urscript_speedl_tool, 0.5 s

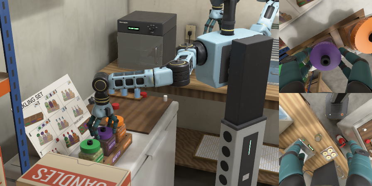R 439 547 2163, 0 100 0, -83 0 -56, 112, tips 19 -66 131, 19 66 131, -19 66 131, -19 -66 131. L -149 769 1380, 0 100 0, 77 0 64, 63, tips 20 39 131, 19 -40 131, -19 -39 131, -19 40 131. Base. Camera 905, 0 40 92, 100 0 0

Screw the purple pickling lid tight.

speedl(in_tool([0.000, 0.000, 0.000, 0.00, 0.00, 0.00]), a=5) # right
rq_move(0) # right
set_thumb([0.000, 0.000, 0.000]) # right
set_index([0.000, 0.000, 0.000]) # right
set_middle([0.000, 0.000, 0.000]) # right
set_ring([0.000, 0.000, 0.000]) # right
speedl(in_tool([0.000, 0.000, 0.000, 0.00, 0.00, 0.00]), a=5) # left
rq_move(69) # left
set_thumb([0.000, 0.023, 0.000]) # left
set_index([-0.001, -0.028, 0.000]) # left
set_middle([-0.001, -0.030, 0.000]) # left
set_ring([-0.001, 0.027, 0.000]) # left
set_base([0.000, 0.000, 0.000])
